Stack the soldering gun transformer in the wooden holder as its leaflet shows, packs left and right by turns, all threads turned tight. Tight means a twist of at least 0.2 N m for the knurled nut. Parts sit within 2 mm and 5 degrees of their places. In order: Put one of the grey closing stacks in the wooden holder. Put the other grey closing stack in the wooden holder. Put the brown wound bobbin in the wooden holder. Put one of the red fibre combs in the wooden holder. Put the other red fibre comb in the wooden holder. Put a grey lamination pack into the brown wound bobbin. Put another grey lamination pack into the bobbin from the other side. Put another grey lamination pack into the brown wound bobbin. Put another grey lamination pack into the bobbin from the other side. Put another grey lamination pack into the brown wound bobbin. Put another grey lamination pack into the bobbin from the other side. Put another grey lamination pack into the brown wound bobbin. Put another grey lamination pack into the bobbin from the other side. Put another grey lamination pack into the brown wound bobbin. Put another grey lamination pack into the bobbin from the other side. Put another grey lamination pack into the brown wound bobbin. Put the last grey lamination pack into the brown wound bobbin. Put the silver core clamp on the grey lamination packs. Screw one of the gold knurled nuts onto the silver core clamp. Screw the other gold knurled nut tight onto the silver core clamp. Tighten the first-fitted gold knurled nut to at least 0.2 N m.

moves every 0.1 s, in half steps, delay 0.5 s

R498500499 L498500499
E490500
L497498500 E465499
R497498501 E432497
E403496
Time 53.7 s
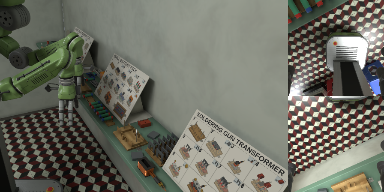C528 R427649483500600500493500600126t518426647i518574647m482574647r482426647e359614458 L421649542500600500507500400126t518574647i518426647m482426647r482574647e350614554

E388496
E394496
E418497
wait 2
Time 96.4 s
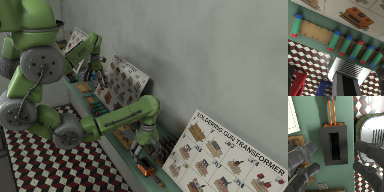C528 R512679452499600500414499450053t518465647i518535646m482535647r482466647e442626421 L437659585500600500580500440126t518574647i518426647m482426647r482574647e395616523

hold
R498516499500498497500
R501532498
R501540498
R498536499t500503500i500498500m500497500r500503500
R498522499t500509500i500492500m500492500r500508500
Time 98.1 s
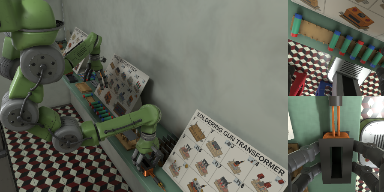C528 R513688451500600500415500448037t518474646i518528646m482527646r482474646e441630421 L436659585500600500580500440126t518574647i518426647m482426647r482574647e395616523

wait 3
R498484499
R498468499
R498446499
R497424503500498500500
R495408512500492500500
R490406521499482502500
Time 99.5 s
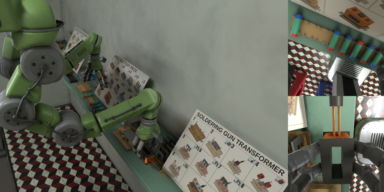C528 R512667454501600500418501442037t518475646i518528646m482528646r482475646e443621422 L436659585500600500580500440126t518574647i518426647m482426647r482574647e395616523

R466494591502422501500
R466500591502422501500
R467506590503422500500
R468522585503426500500
R470538579503432500500
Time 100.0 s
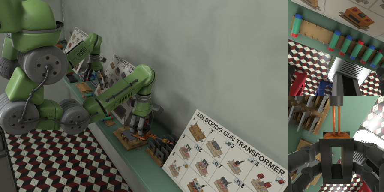C528 R504656475501600499466499406037t518475646i518528646m482528646r482475646e446614429 L436659585500600500580500440126t518574647i518426647m482426647r482574647e395616523

R477560564503444500500
R484576544503460500500
R491574524503480500500e501544511 Le502498501
R498558506503494500500
R500532497
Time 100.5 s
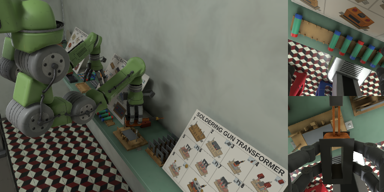C528 R495661499500600499536499407037t518475646i518528646m482528646r482475646e449613439 L436659585500600500580500440126t518574647i518426647m482426647r482574647e395616523

R500510497501500498500
hold
R500498497
hold
hold
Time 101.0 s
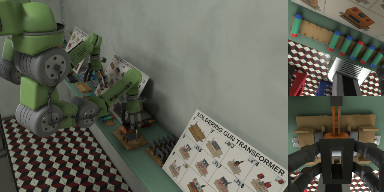C528 R493677506500600500553500415037t518475646i518528646m482528646r482475646e449621442 L436659585500600500580500440126t518574647i518426647m482426647r482574647e395616523

hold
hold
hold
R498508496500500503500
R498516496499502504500
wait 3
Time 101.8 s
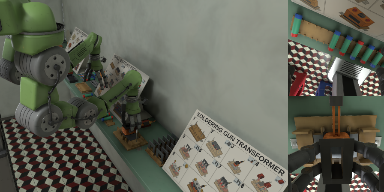C528 R493677505501600500553499415037t518475646i518528646m482528646r482475646e449621442 L436659585500600500580500440126t518574647i518426647m482426647r482574647e395616523

R498498499503502500500
Rt500533484i500452473m500452473r500545476
R501498498
R501498498502500501500
hold
hold
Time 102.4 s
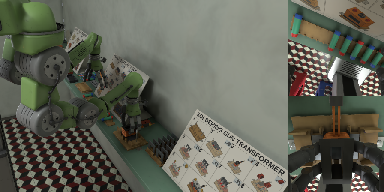C528 R493680505499600499552500415037t518475646i518528646m482528646r482475646e449622442 L436659585500600500580500440126t518574647i518426647m482426647r482574647e395616523

R500502497503500497500
R501506498504500495500
R498510499503500497500
R498510496
R497510497
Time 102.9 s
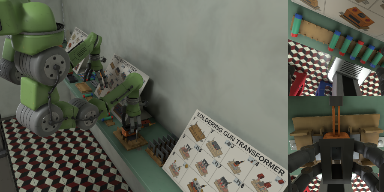C528 R493680505498600501551502414037t518475646i518528646m482528646r482475646e450622442 L436659585500600500580500440126t518574647i518426647m482426647r482574647e395616523

hold
hold
R500498497501502498500
hold
hold
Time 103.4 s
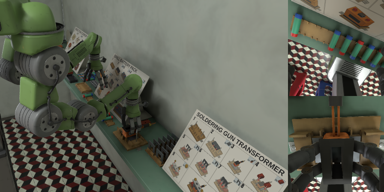C528 R493682506500600502552502415037t518475646i518528646m482528646r482475646e449624441 L436659585500600500580500440126t518574647i518426647m482426647r482574647e395616523

Rt500526489i500462482m500461482r500535484
Rt500509497i500486496m500486496r500513496
Rt500499500i500500501m500500501r500500501
R498500499t500499500i500501500m500501500r500499500
Rt500499500i500501500m500501500r500499500
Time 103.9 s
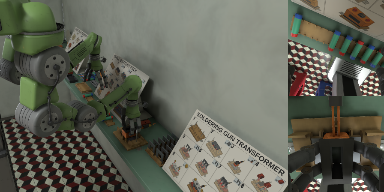C528 R493682506500600502552502414038t518474646i518528646m482528646r482474646e448624441 L436659585500600500580500440126t518574647i518426647m482426647r482574647e395616523

Rt500499500i500502500m500502500r500499500
Rt500495500i500505500m500505500r500495500
Rt500493500i500506500m500506500r500493500
Rt501495500i500504500m500503500r500495500
Ri500501500
R500492497r500499500
R500474497
R500456500500504500500t500496500i500503500m500504500r500495500
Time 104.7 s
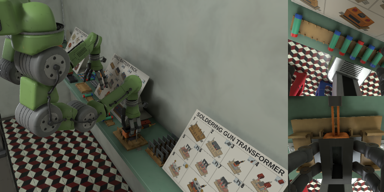C528 R493682506501600503551502414048t518469646i518533647m482533647r482470646e448624441 L436659585500600500580500440126t518574647i518426647m482426647r482574647e395616523

R504444508502516501500t500492500i500507500m500507500r500492500
R512446520502532504500
R523464535502556504500
R530482546503574505500
R529490550503578505500
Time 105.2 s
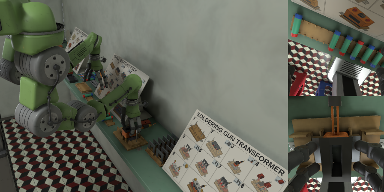C528 R493678506501600503551502414053t519465646i518535647m482535647r482466646e449622441 L436659585500600500580500440126t518574647i518426647m482426647r482574647e395616523

R529494550503578505500
R530498548504580508500
R528500547504580508500
R530504548502580507500
R530514548502580507500
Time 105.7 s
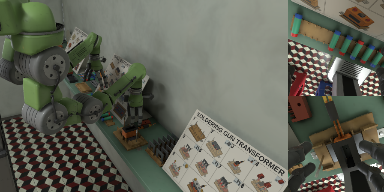C528 R499669515499600505506505400068t519458646i518542647m482541647r482458646e456619451 L436659585500600500580500440126t518574647i518426647m482426647r482574647e395616523

R528532547504578508500
R523550541504568508500
R514558524502544504500
R505550509502520501500
R500528500
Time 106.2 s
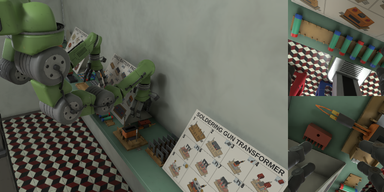C528 R507670529496600508436503423068t519458646i518542647m482542647r482458646e465616463 L436659585500600500580500440126t518574647i518426647m482426647r482574647e395616523

hold
hold
R498500496
hold
hold
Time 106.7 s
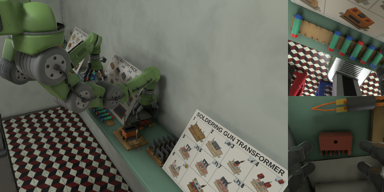C528 R511682537494599510410499456068t519458646i518542647m482542647r482458646e469615468 L436659585500600500580500440126t518574647i518426647m482426647r482574647e395616523

R500510497
R500526497
R498534496e505494504
R498534496t500501500i500499500m500499500r500501500
R498524499t500507500i500493500m500493500r500507500
